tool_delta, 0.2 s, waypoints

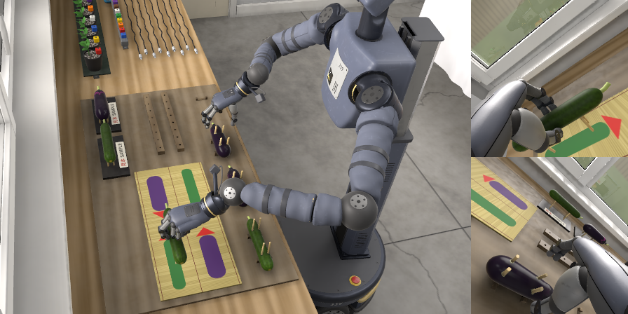R 20 1180 1407, -12 99 -4, -95 -12 -27, 80, tips 15 -1 124, 24 94 125, 7 94 125, -10 40 66, -21 39 59. L -95 1147 892, -27 96 -1, 93 26 27, 28, tips 16 -23 124, 24 -66 126, 6 -66 125, -10 -43 56, -22 -42 51. Base. Camera 2042, 4 69 72, 100 -6 0

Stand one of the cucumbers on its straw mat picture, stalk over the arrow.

R499500501501500500499t500500500i500500500m500500500r500500500l501500500 L492503523503500500485t502482495i499510498m499508497r500500500l501501501 B500500500
